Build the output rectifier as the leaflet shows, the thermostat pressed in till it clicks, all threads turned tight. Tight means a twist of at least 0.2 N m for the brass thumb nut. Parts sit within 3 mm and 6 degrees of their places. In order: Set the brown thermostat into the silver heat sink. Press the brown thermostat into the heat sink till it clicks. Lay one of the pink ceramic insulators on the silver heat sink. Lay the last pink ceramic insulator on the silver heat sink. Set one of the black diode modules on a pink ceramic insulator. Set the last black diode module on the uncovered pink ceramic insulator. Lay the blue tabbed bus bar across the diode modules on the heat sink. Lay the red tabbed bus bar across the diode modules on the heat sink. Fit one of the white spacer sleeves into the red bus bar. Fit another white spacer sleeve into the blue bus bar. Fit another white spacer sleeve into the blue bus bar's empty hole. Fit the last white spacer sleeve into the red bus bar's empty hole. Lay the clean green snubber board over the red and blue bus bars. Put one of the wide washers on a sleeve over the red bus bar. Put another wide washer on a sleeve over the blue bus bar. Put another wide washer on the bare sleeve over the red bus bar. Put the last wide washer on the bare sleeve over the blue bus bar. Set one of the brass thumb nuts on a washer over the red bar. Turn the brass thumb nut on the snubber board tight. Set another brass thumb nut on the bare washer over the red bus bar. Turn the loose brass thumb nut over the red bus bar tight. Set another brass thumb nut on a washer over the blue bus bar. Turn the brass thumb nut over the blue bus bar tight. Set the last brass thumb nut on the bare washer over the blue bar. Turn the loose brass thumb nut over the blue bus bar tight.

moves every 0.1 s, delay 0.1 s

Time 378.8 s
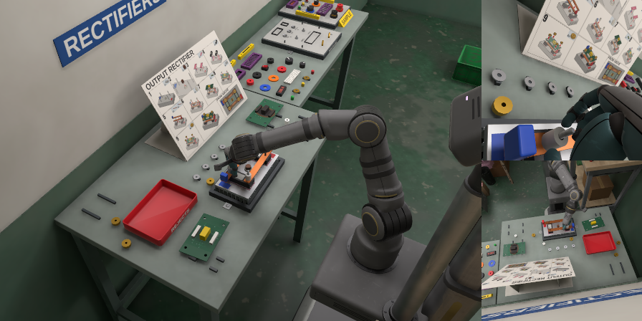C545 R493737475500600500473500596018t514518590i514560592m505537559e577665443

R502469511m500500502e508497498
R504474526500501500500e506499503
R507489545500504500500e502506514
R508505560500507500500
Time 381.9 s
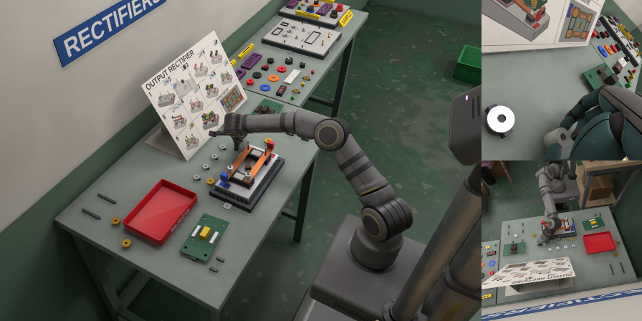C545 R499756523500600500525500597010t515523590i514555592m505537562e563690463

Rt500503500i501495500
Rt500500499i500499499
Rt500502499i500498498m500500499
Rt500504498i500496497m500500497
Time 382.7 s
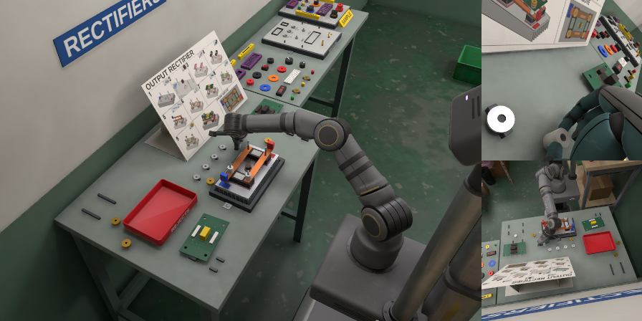C545 R499756523500600500525500597006t515525590i515550591m505537559e563690463

R506440488500499500500i501494497m500500497
R510433478499497500500e521466483
R517436465499492500500e533457477
R522446455499487500500m500500498
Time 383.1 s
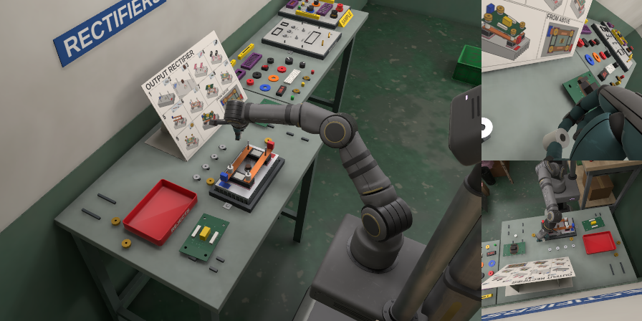C545 R500742521500600500525500597006t515525590i515550592m505537556e567682459

R524466451500482500500
R522486454500481499500
R515499469499486499500m500501498
hold
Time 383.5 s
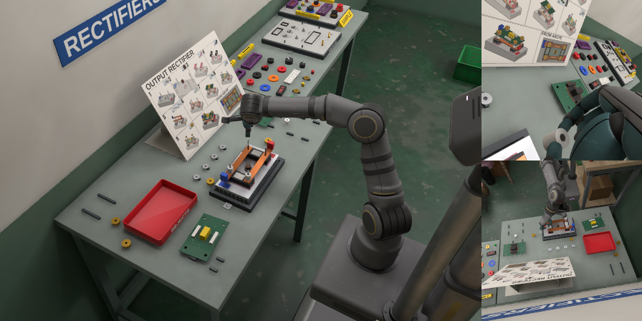C545 R508725504499600500506500600006t515525590i515550592m505537554e581666447

hold
hold
hold
R496501503
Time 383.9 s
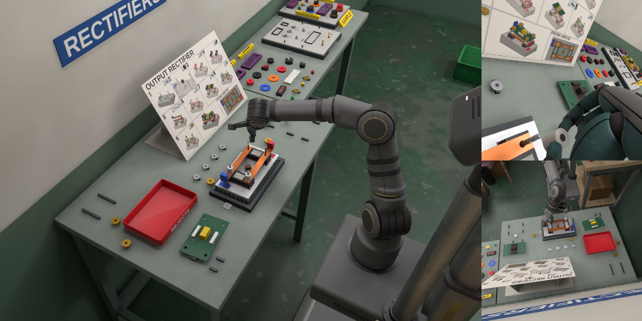C545 R509725500500600499500501600007t515525590i515550592m505538552e583664444

R492502505
R492505505
R495507503
R499507501
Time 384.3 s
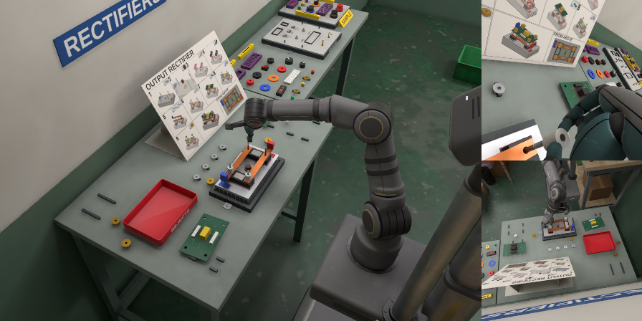C545 R507726501500600499500501600007t515525590i515550592m505538552e582665446

R500507500
R500507500
R500509500
R500515501
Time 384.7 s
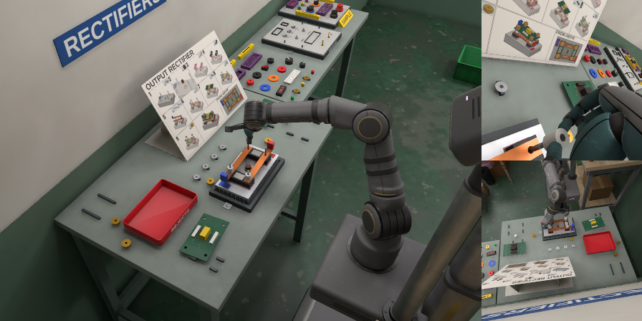C545 R507729501500600499500501600007t515525590i515550592m505538552e581666446

R500522501
R500522501e498505508
R500518500
R500510500
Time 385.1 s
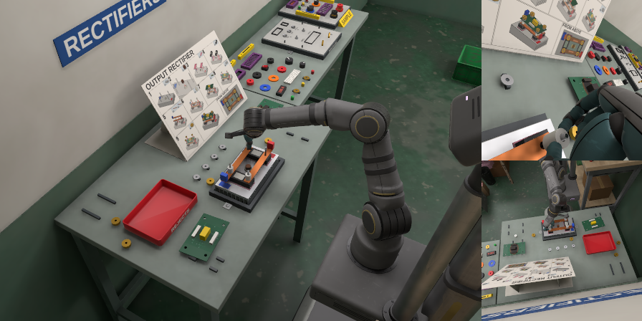C545 R507736502500600499500501600007t515525590i515550592m505538552e580667448

hold
R500501500
hold
hold
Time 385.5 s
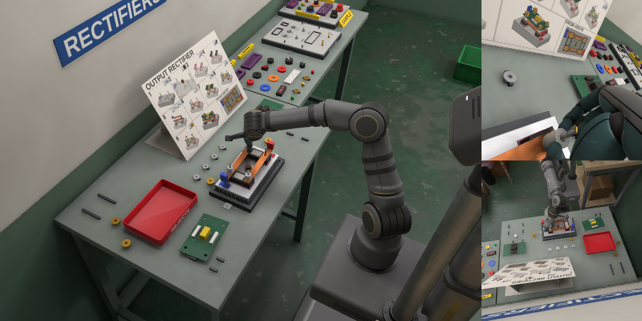C545 R507737501500600499500501600007t515525590i515550592m505538552e580667449

Rt500503499i501497499
Rt499500500i500499500
Rt500499500i500501500
Rt500498500i500502500
Rt500497500i500503500
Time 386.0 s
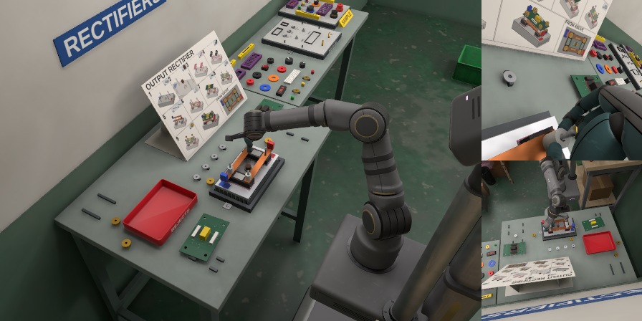C545 R507737501500600499500501600007t515525591i515550592m505538552e580667449

Rt500496500i500503500
Rt499493500i498508500m500499504
R500499500t500496500m500498506
Rt499498500m500499507
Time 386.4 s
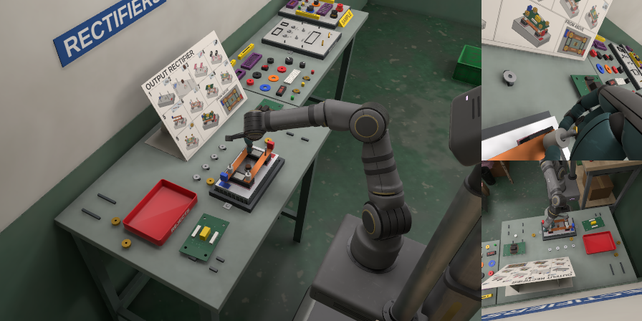C545 R507737501500600499500501600014t514520591i515555592m505538553e580667449

Rm500500505
R500490501m500500504
R500474501m500500503
R512467501
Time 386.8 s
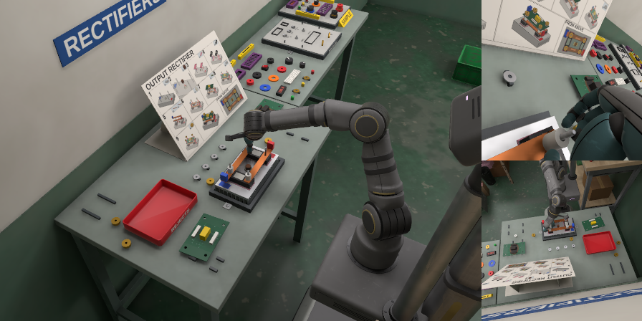C545 R507737501500600499500501600018t514518591i514560592m505536560e580667449

R533474500500499500500
R553490510
R561504528
R560514546e521496496
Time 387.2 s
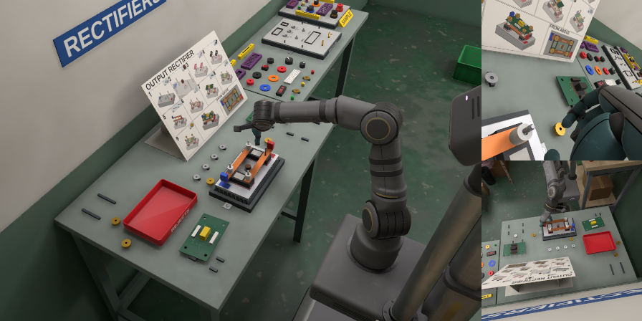C545 R516728502500600500499500600018t514518591i514560592m505536562e587662441

R555519559e518505515
R550522565e517512530
R544525568501500500500e515518538
R537528570e512525545
